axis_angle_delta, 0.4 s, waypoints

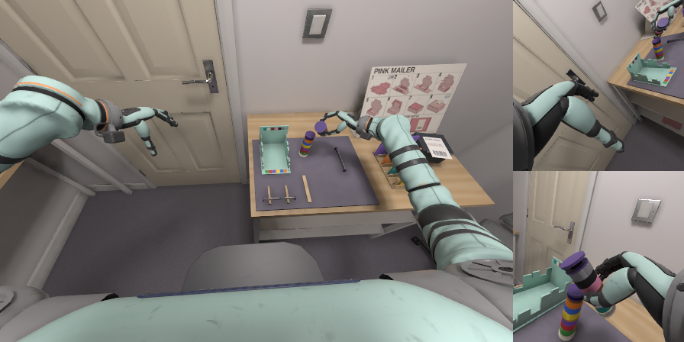R 561 -289 973, 14 65 -75, 88 26 39, 29, tips 13 18 105, 20 60 106, 5 59 105. L 424 220 1098, 3 -19 -98, -93 36 -10, 81, tips 13 10 103, 18 -89 104, 3 -90 105. Base. Camera 94 -4 1433, 53 -3 -84, -6 -100 0

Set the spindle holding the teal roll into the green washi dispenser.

right position: 0.1 2.4 1.1; rotation: -0.65 -0.48 0.59 25.7; gripper: 1.5; thumb: 0.2 2.7 -0.8; index: -0.2 -1.4 -0.4; middle: 0.0 -1.3 -0.5
left position: 0.0 0.0 0.0
base: 0.0 0.0 0.0
